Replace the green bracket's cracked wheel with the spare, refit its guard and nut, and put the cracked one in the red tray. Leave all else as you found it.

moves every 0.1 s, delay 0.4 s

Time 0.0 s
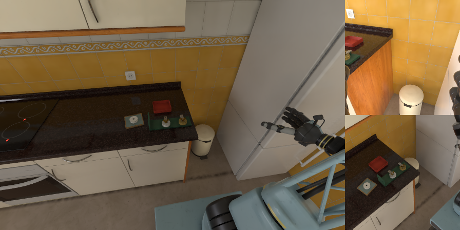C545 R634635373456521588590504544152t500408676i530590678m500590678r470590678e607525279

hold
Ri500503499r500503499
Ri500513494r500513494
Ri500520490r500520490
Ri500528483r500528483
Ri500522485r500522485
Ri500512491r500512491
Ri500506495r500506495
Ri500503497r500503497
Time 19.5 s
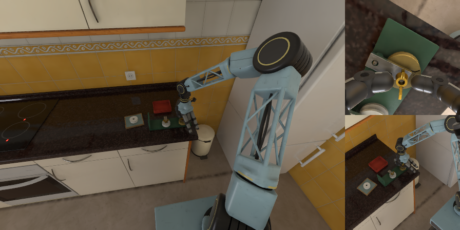C545 R517684421499600501554501416021t500477658i530621660m500521660r470625657e577546348

Rt500500499m500499499
Rt500502498i500502498m500496497r500496503
Rt500504497i500497502m500492495r500493506
Rt500505497i500494505r500493506
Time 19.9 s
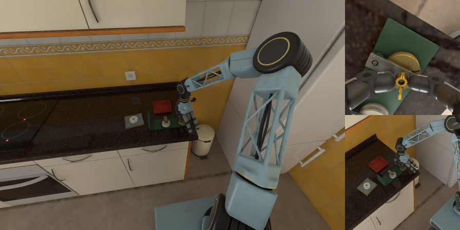C545 R517684421499600500554501416014t500479658i530621661m500516660r470625657e577546348

Rt500505498i500493505m500491496r500492506
Rt500505498i500495503r500492506
Ri500496503r500492506
Rt500505498i500493504r500492505
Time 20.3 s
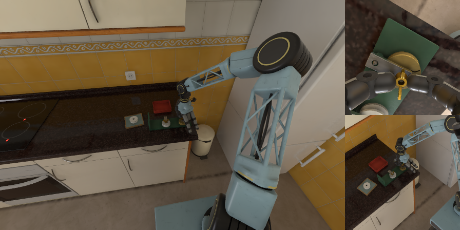C545 R517684421499600500554501416012t500480657i530616664m500515659r470620661e577546348

Ri500493504r500492505
R500500500500499500500i500496502r500492505
R500499500499494499500i500495502r500492505
R500499500499489499500i500495503r500494503
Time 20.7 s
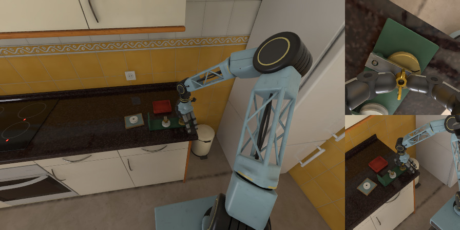C545 R517684421499600501554501416011t500480657i530610669m500514659r470611668e577546348

R500498500500487500500i500494503r500497501
R500497500500488500500i500495502r500498500
R500495500500489500500t500505498i500497501m500491496r500497501
R500495500500491500500i500497501r500496502
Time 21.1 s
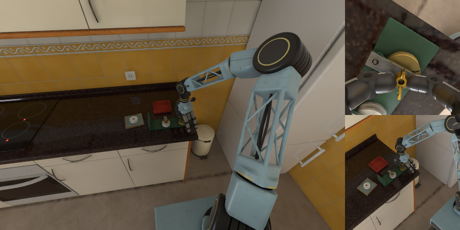C545 R517683421500600500559500419011t500480657i530602673m500514659r470601674e577546349

R500494500500494500500
R500494500
hold
hold
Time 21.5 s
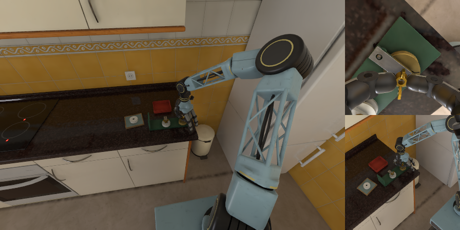C545 R517682421500600500572500431010t500481657i530597675m500514659r470597675e579547349

hold
R500496500
R500493499
R501493496499494499500
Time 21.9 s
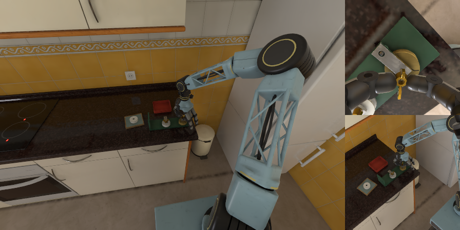C545 R517680421500600500574500433010t500480657i530595676m500514659r470595676e580547348

R502496492499488498500
R502501488498481497500
R502504484498476497500
R502509482498473496500
R504511481498473496500
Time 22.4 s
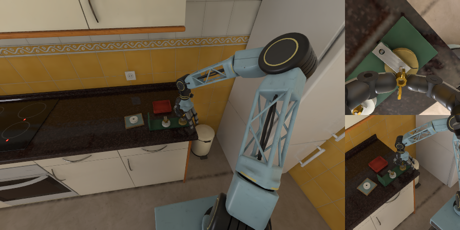C545 R517678421501600499576499435010t500480657i530595676m500514659r470595676e580546347

R503514481499472495500
R503517482499473495500
R502520484499477496500
R502521487500481497500
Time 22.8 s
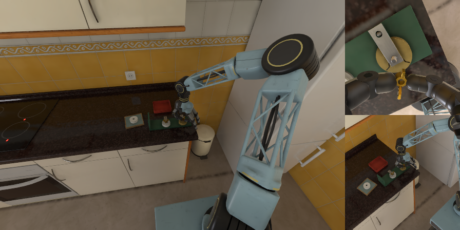C545 R518680414505600498593494464010t500480657i530595676m500514659r470595676e583547347

R502518491500488498500
R500514495500494499500
R500508498
hold
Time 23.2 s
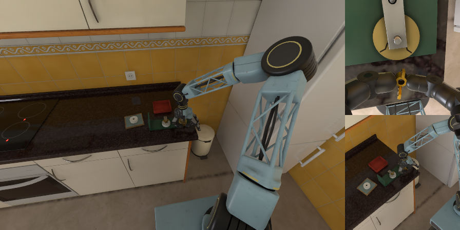C545 R519687407512599500599488501010t500480657i530595676m500514659r470595676e584549349

hold
R500501500500500500500t500502500m500495498
Rt500500499m500499500
Rt500499500m500501500
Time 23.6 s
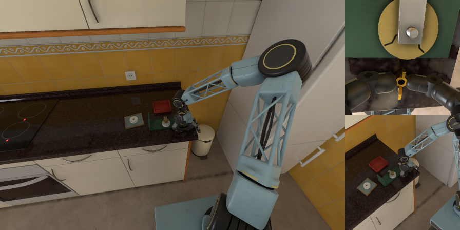C545 R520693404514599501598486513010t500481657i530595676m500514659r470595676e583551351

hold
Rt500498500m500500499
Rm500500499
Rt500493501i500502499m500505499r500502499
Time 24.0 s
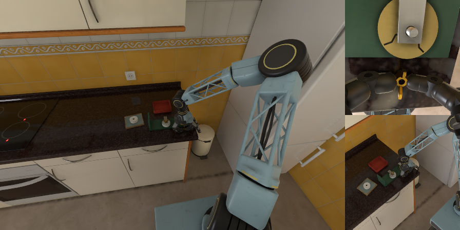C545 R520693404514599501598486514011t500481657i530595676m500515660r470595676e583551351

Rt500490502i500515492m500510500r500516492
Rt500489502i500520489m500509500r500520488
Rt500489503i500520488m500505500r500520486
Rt500491503i500515489m500501500r500511491
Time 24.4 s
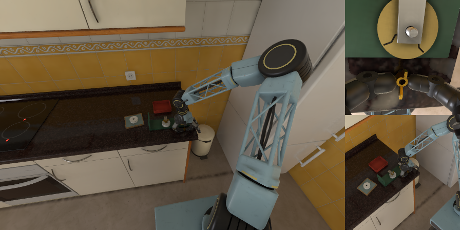C545 R520693404514599501598486513014t500480656i530595676m500517660r470595676e583551351

Ri500510492r500510492
R500500500t500494503
R500498500i500505496r500506495
R500493500t500496503r500505496
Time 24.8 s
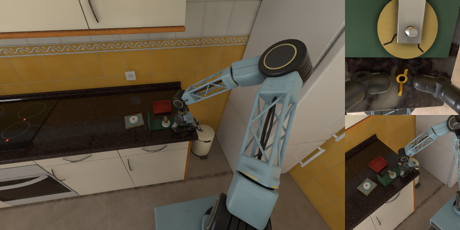C545 R520693404513599501598486513030t500472656i530614666m500525660r470611668e583551351

R500488500t500499502r500505496
R499484503t500495501r500507494
R499481509500500501500t500499500i500500499m500497499r500504497
R497479518499500504500t500498498i500502498m500501500r500503497
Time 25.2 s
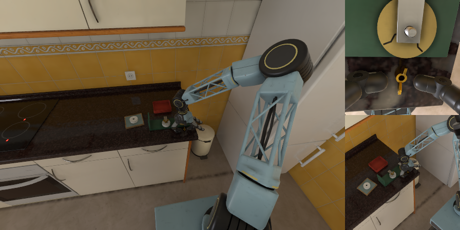C545 R520692404513599501598487513035t500468658i530623659m500525660r470617663e584551350

R496477528499500506500t500503498
R495480534499501507500m500502501
R494485535499501507500t500503500
R495492528499501505500
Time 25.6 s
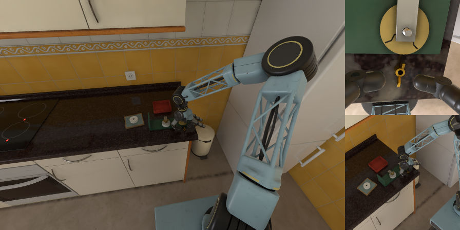C545 R519686406513599502598487513038t500464659i530622659m500525660r470623659e584548348

R497500520500500504500t500505500
R498503510t500503499m500497499r500499501
R500502504t500505498i500499500m500493497r500495504
Rt500503500i500503497m500500499r500501500
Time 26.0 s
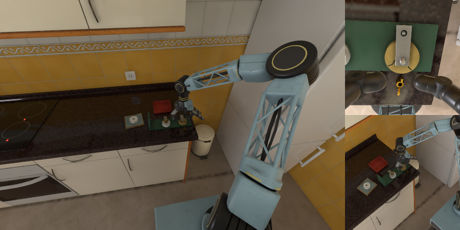C545 R517678419504600500599496513037t500466658i530622660m500526660r470624657e589553349

Rt500502500i500503497m500499500r500501500
R500500500t500501501m500504502r500503498
R500504500i500505496
R501512500
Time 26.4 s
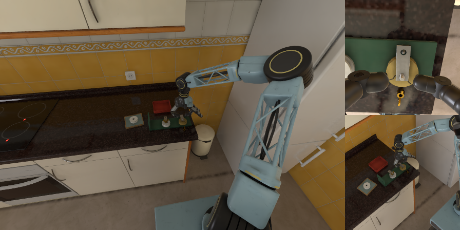C545 R516678425500600500599500513031t500470657i530621660m500523659r470623658e590556352

R502517500i500505496m500501500
R502517500i500502498
R501511500
R500505500i500501499
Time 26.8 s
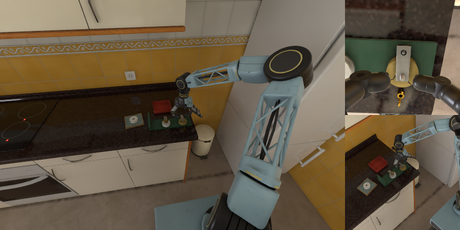C545 R516678425500600500599500513030t500472658i530620661m500525660r470625657e590556352

hold
hold
Rt500504500i500502498m500496500
Rt500505500m500495500
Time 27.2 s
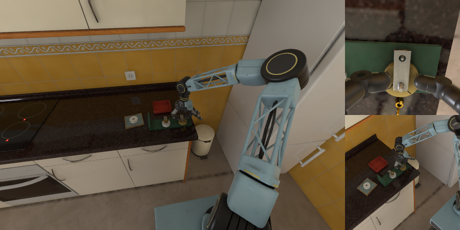C545 R517685425500600500599500513031t500472658i530623659m500526660r470625657e590559354

Rm500495500
Rt500504500m500495500
Rm500495500
Rt500503500m500495500
Rt500503500m500495500
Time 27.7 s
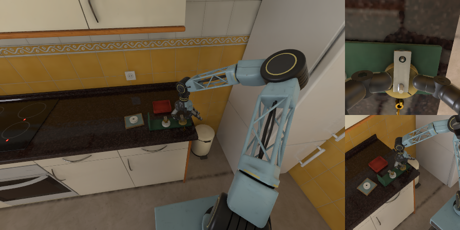C545 R517685425500600500599500513026t500474658i530623659m500523660r470625657e590560354

Rt500499499m500499499
Rt500502498i500501499m500495497r500499501
Rt500503498i500499500m500494497r500497502
Rr500497503
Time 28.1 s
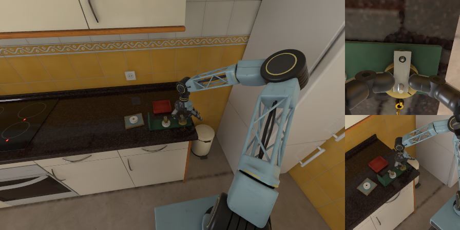C545 R517685425500600500599500513016t500478658i530622659m500517660r470625657e590560354

Rr500497502
Ri500503498r500496504
Rr500496503
hold
hold
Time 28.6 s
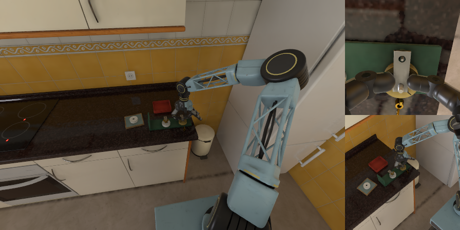C545 R517685425500600500599500513015t500478658i530618663m500516659r470622659e590559354

hold
R500499500
R500498500
R500496500i500499501r500499501
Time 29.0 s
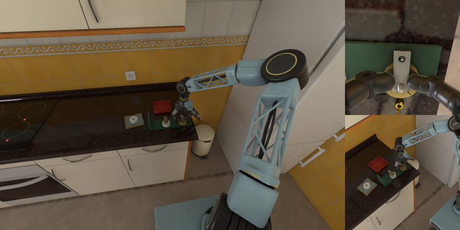C545 R517685425500600500599500513015t500478658i530620661m500516660r470617663e590559354

R500495500t500505498m500494498r500498501
R500493500
R500492500t500506498i500498501m500492497r500497502
R500490500t500506497m500491495
R500489499t500507497i500499501m500489495r500498502
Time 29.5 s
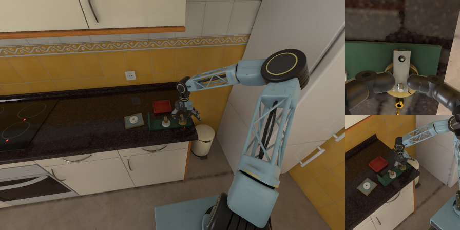C545 R517684425500600500599500513015t500478658i530621661m500516660r470617663e590559354

R499487503i500495504m500488494r500498502
R498484509500500499500
R496489520500500497500t500508496i500498502m500487493r500497502
R494499532501500494500t500509495i500499501
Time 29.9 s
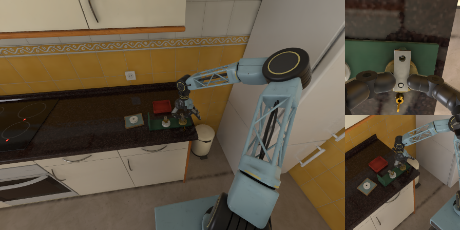C545 R517681425500600500599500513014t500479658i530618663m500516661r470614665e590558353

R493512538501499493500m500486492r500497501
R493522538501499493500t500510495i500499500m500485492r500497501
R495528530501500494500
R496530521502500496500t500511494i500501499m500484491r500498502
